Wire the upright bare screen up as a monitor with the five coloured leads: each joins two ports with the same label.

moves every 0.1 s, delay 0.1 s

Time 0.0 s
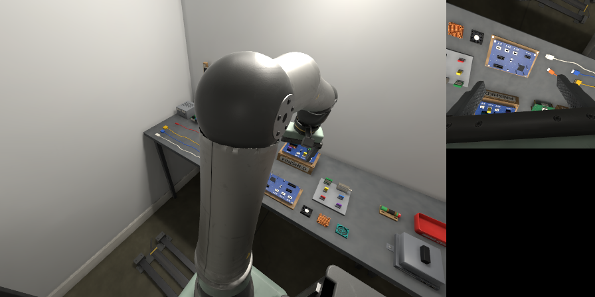C542 R560611363494599510402493519110e507522293 E446542

hold
B501500498
B503500493
B506500487
B510500480
B513500473
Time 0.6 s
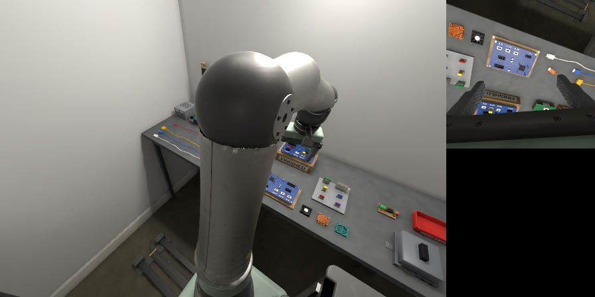C542 R560611363494599511402492519110e507522294 E446542

B516501466
B520501460
B523502455
B527504449
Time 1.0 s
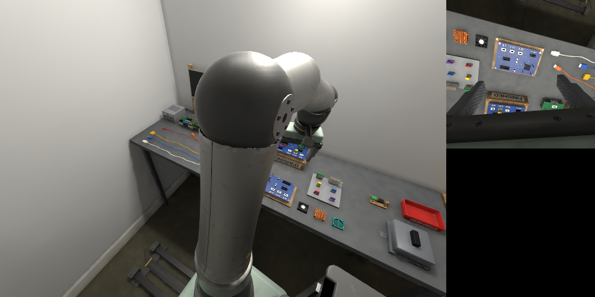C542 R560610363494599511402492519110e507522293 E446542

B530504444
B533506439
B536509435
B539512431
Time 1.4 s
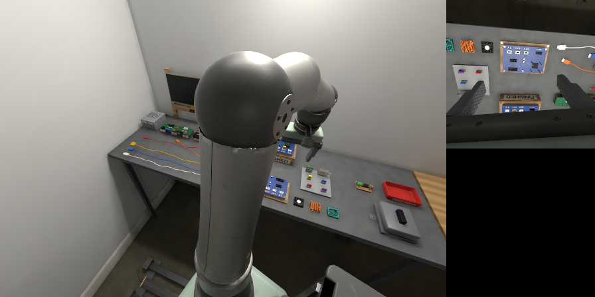C542 R560611363494599510402492519110e506522294 E446542

B541515427
B543518424
B545521421
B545525419
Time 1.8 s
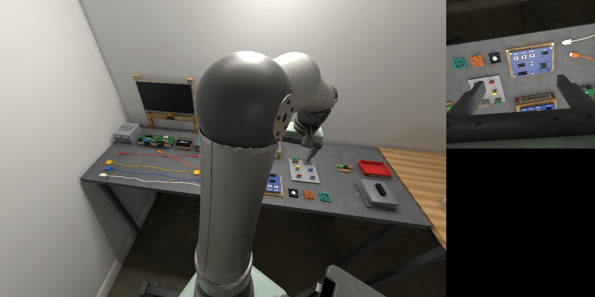C542 R560611363494599510402492519110e505522294 E446542

B544529418
B543531418
B541534417
B538537417
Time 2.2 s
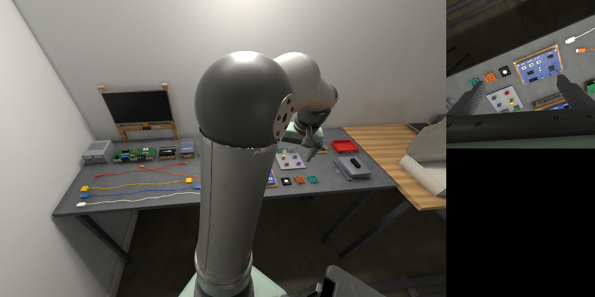C542 R560611363494599510402492519110e505522292 E446542

B535539417
B532540419
B529540421
B525540423
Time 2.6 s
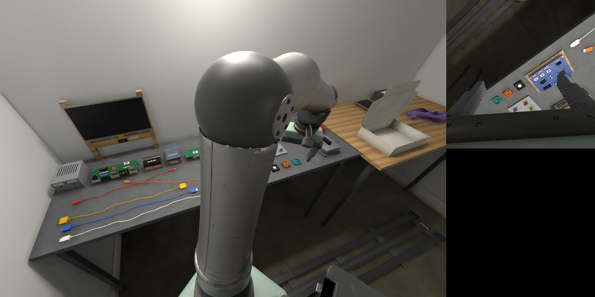C542 R560611363494599510402492519110e505522292 E446542

B521539426
B518538429
B514536433
B511533438
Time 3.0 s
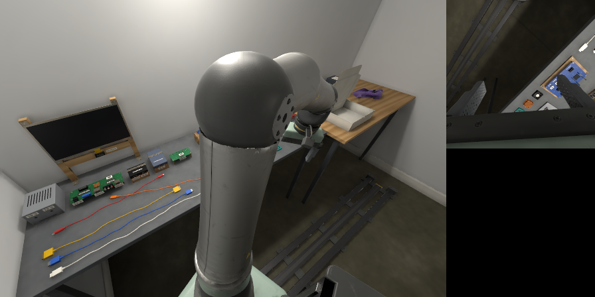C542 R560611363494599510402492519110e506522292 E446542

B508529442
B506526447
B505524453
B503521459
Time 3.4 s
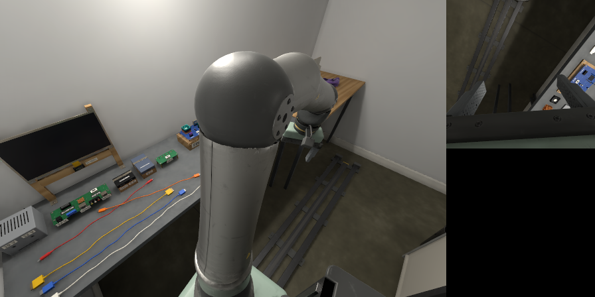C542 R560611363494599511402492520110e507522292 E446542

B501517464
B501514470
B501511477
B500507484
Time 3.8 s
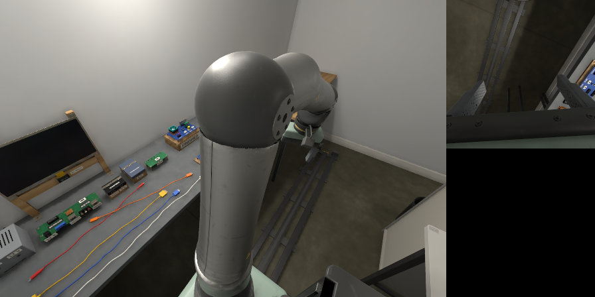C542 R560611363494599511402492519110e507522293 E446542

B500504491
hold
hold
hold
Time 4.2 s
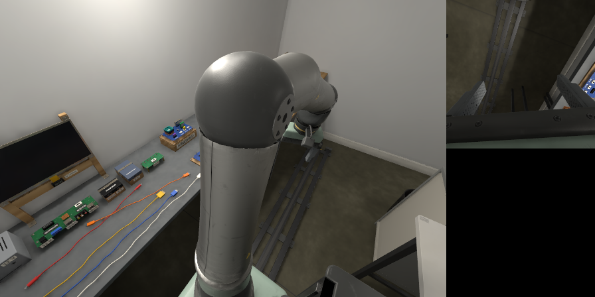C542 R560611363494599510402492519110e507522293 E446542

hold
hold
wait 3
R500499500e500504498
Re500507496
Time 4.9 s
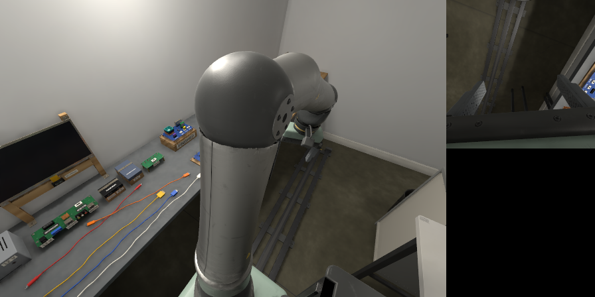C542 R560610363494599510402492519110e507523293 E446542

Re501509495
Re501510495
Re500512495
Re500514494
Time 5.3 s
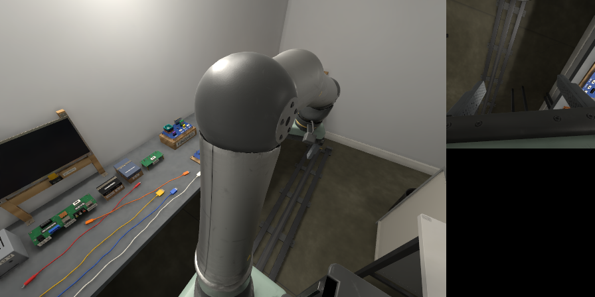C542 R560606363494599510402492520110e507523291 E446542

Re501516494
Re501518494
Re501519494
Re500520495
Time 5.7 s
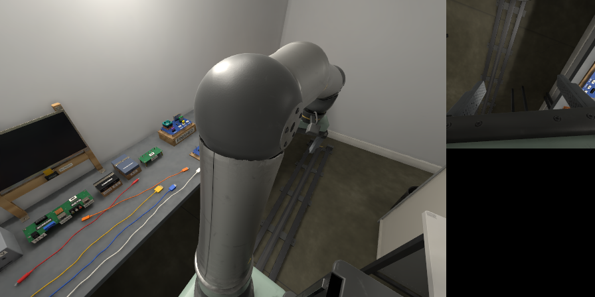C542 R560598363495599510402493519110e508523288 E446542

Re500520496
Re501520497
Re501520497
Re500520498
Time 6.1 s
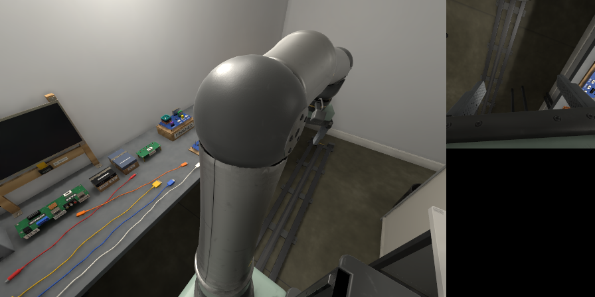C542 R560589363495599511402493520110e508522286 E446542

Re500520499
Re500520499
Re500520500
Re500520501
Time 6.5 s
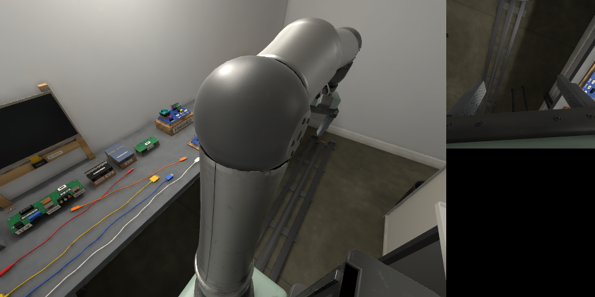C542 R560580363495599511402493519110e508522286 E446542

Re500520501
Re500519502
Re500515502
Re500512502
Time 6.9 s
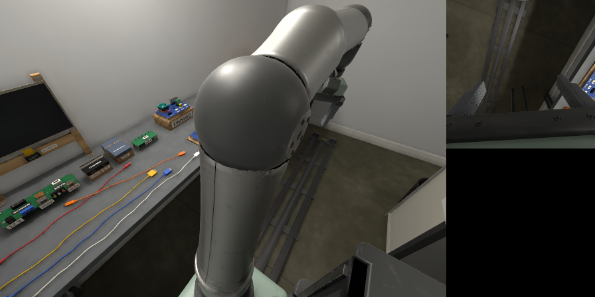C542 R560571363495599511402493520110e508522286 E446542

R500501500e500509502
Re500507501
R500501500
hold
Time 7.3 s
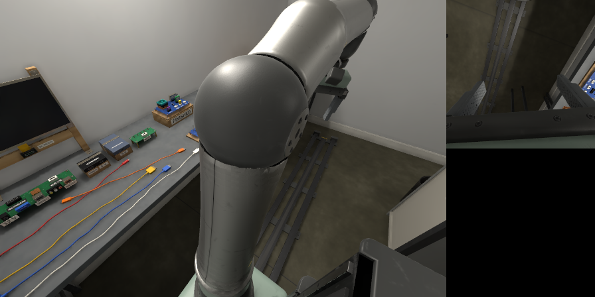C542 R560568363494599510402492519110e508521287 E446542

hold
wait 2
E504500
E523499
E554497
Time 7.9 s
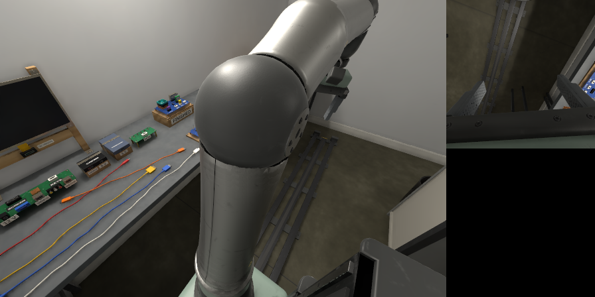C542 R562568363495599510402492520110e509521287 E447542

E587496
E611495
E621494
E613494
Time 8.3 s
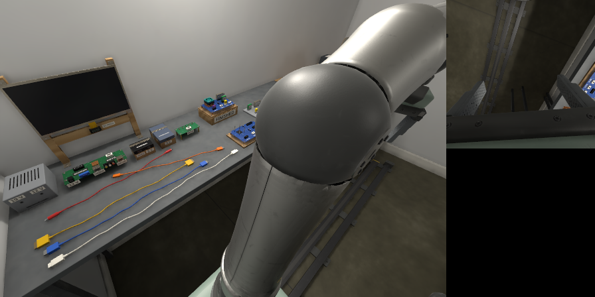C541 R606569332499599512416492554110e529522280 E468541

E588496
E553498
hold
hold
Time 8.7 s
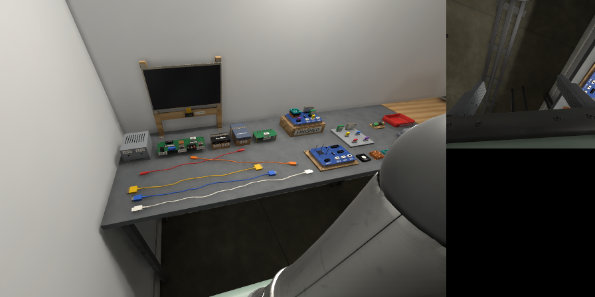C540 R636569288503599511441492581110e545522267 E489540

hold
hold
hold
hold
R494505512498492501460
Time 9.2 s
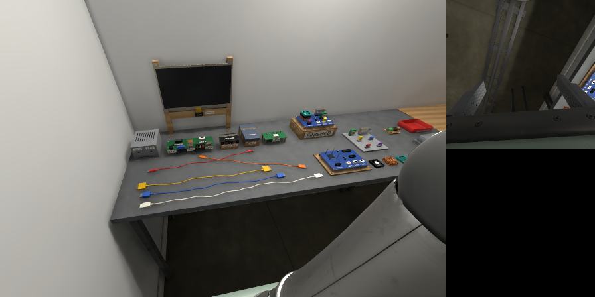C540 R637569286503599511443492582110e546522266 E490540

R487512525497483502460
R481517537495475503460
R476520543493470504470
R472523548492467504500
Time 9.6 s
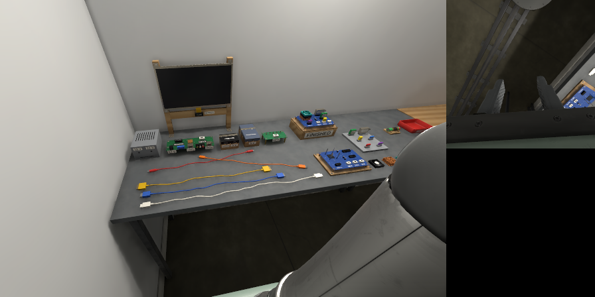C540 R629576301496600504418495557040e546522269 E490540

R469523547492467503500
R466521545493468502500
R464521544493468501500
R462521541492468500500
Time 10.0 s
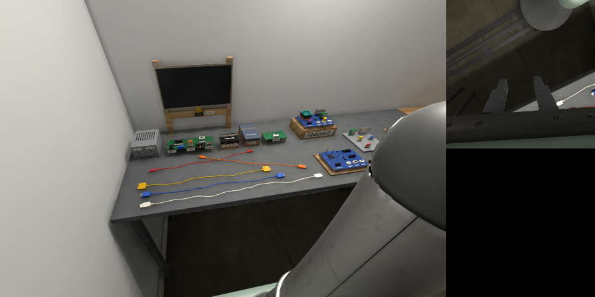C540 R614586321495599489401496511040e544523274 E490540

R461521539492469500500
R459520537493469499500
R457520535493469497500
R454520532494469496500
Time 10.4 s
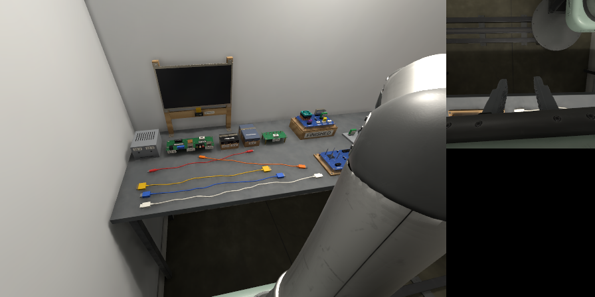C540 R596595337506597477407497464040e541523278 E490540

R454521530494469496500
R453521528494468495500
R452522527495467494500
R451522526496466493500
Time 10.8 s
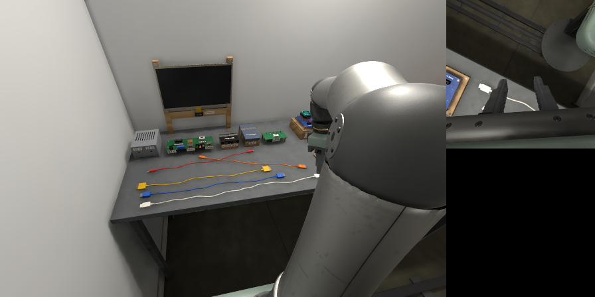C540 R575604350526593476435498424040e537523280 E490540

R453522527497465493500
R454522530498465493500
R456522534498466492500
R459522538499467492500
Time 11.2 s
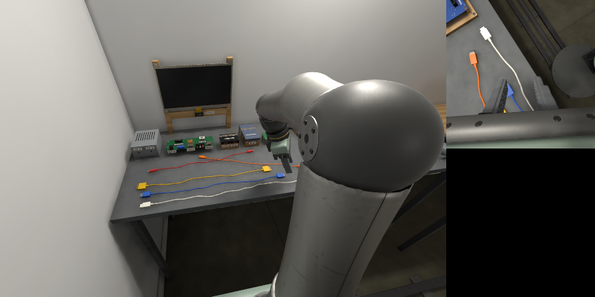C540 R555614363546588491483500402040e531524286 E490540

R463520538500470493500
R472515530501477495500
R481510521501484496500
R491505510501491498500
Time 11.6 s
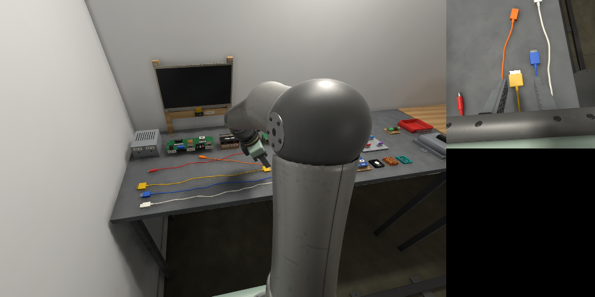C540 R542621376554584510519499402040e526527294 E490540

hold
hold
hold
R500500500
hold
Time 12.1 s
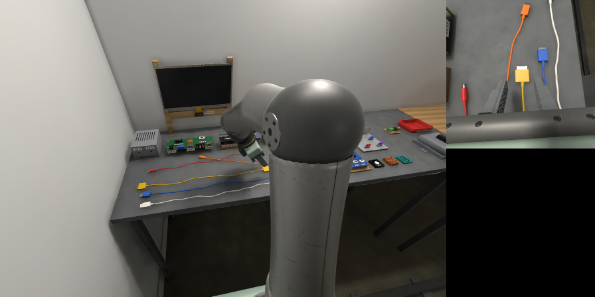C540 R541621377554583512522500402040e526527294 E490540

R503505500500501500495
R508514500500502500500
R510520501500502500500
R508519501500502500500
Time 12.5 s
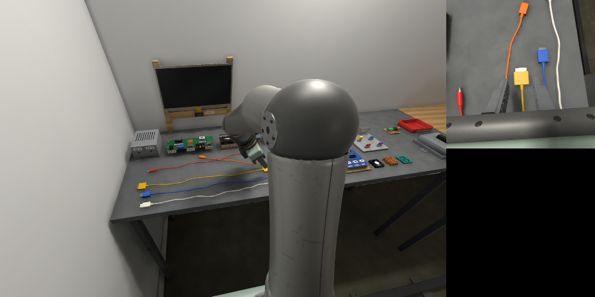C540 R544626377554583511519500402035e526528296 E490540

R506516501
R505515500
R503512500
hold
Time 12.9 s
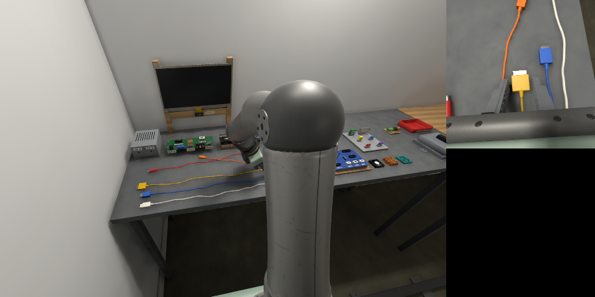C540 R546633377554583510518500402035e525530300 E490540

hold
hold
R500500501500500500465
hold
R500500500
